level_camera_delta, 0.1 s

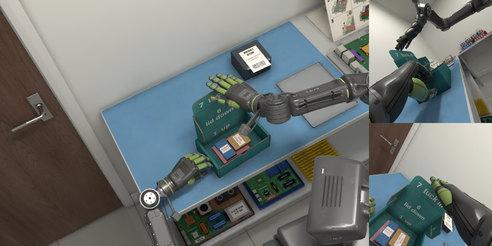R -5 1143 804, -26 92 29, -62 -39 68, 30, tips 56 104 75, 27 144 97, 4 153 102, -18 145 98, -39 121 88. L -100 1334 689, 63 62 47, -49 78 -38, 21, tips 15 -29 124, 21 -64 125, 4 -65 125, -12 -65 122, -27 -67 109. Base. Camera 2231, -11 83 55, 99 13 0

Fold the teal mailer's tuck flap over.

R496515504500500500499t500500501i500501498m500500500r500500500l499503496 L500502499500500500501t500500501i500499500m500500500r500500500l500500500 B500500500
